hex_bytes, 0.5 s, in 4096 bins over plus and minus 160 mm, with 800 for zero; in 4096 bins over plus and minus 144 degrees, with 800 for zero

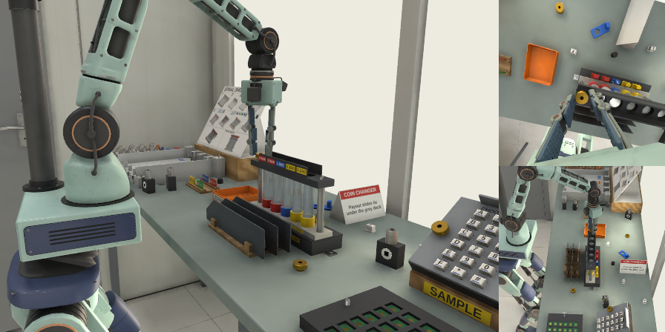R 33 181 1069, 0 100 0, 86 0 -51, 35. Base. Camera 383, 0 21 98, 100 0 0

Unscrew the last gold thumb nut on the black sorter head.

800800800800800802FFF800800800
